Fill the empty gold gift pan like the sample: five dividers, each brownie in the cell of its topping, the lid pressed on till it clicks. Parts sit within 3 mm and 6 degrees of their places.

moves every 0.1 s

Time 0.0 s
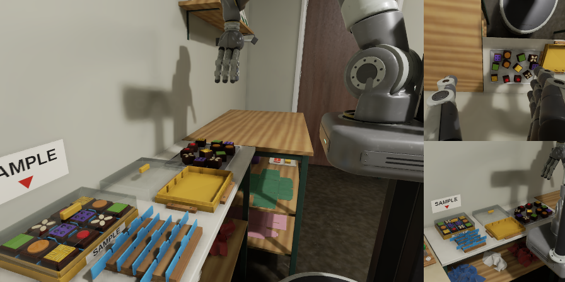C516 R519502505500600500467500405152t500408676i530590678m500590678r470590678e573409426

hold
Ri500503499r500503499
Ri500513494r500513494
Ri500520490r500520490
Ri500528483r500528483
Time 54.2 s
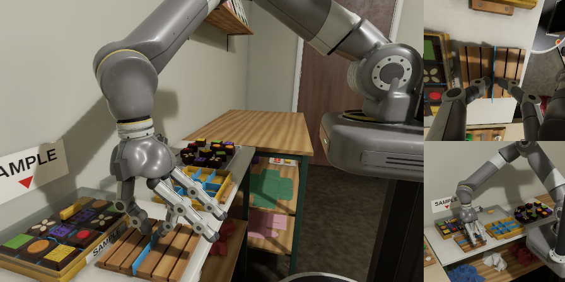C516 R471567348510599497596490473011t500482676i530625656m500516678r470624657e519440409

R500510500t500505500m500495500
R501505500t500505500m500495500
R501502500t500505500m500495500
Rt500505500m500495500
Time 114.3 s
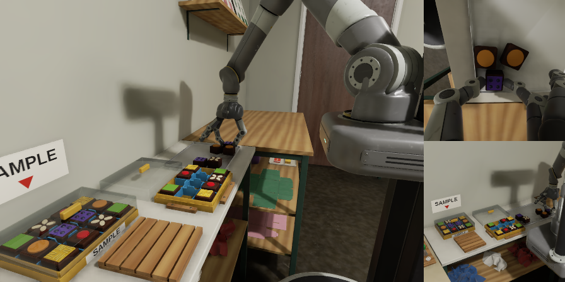C516 R517569500497600501406497535036t500470676i530613666m500529678r470615665e565427451

R500485500i500493504r500495503
R500480500r500495503
R500479497500502500500i500498501r500494503
R495482480500508500500
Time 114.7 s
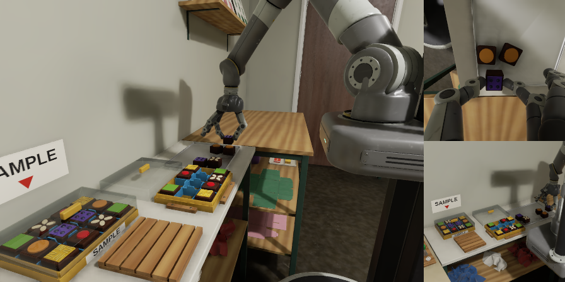C516 R517561500497600501407497536035t500470676i530606670m500528678r470608669e567423447

R488488462500516500500
R484492449500523500500
R483494442500528500500
R482496440500532500500
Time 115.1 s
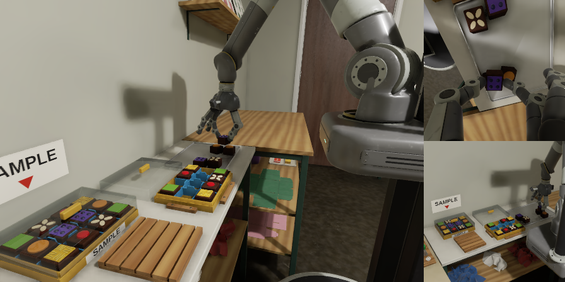C516 R512558483497600502420496560034t500470676i530606670m500528678r470605670e563416432

R482498440499533499500
R483499442499533499500
R483500443499534500500
R483501443499533500500e491496472
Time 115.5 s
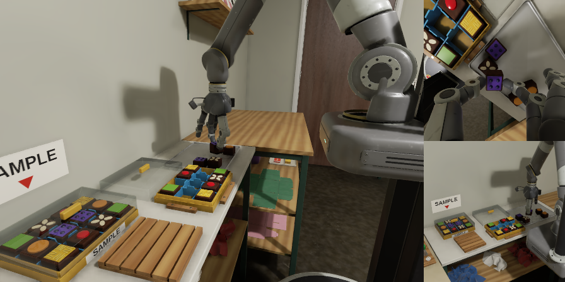C516 R502557453499600503466497594034t500470676i530606670m500528678r470605670e557412417

R483502443500532500500e490498473
R482504442500531500500
R483505442499530500500
R485507449499525500500
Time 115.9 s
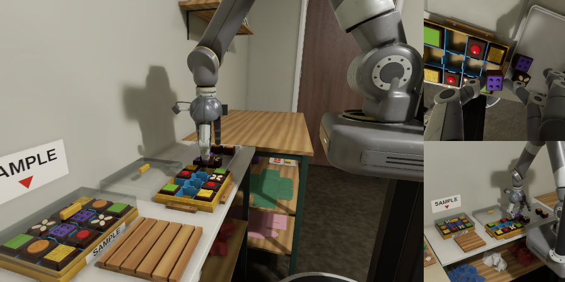C516 R494558427500600503513497599034t500470676i530606670m500528678r470605670e551412404

R488508461500518500500
R493505477500510500500
R497501492
R500500500
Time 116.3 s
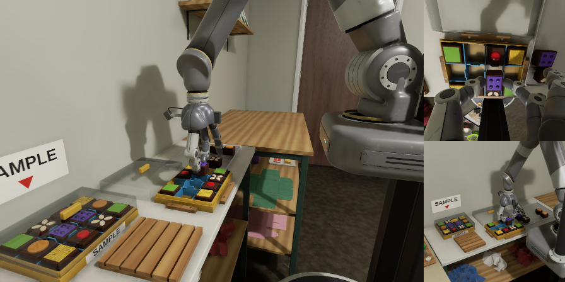C516 R490561416501600504531496595034t500470676i530606670m500528678r470605670e547413398

hold
hold
hold
R500504500500501500500
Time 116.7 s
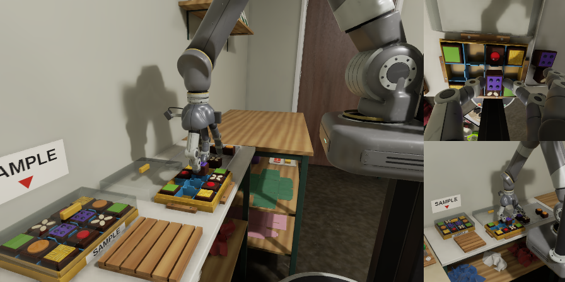C516 R490561416501600503531497595034t500470676i530606670m500528678r470605670e547413399

R499509499
R499511499
R500510500
hold
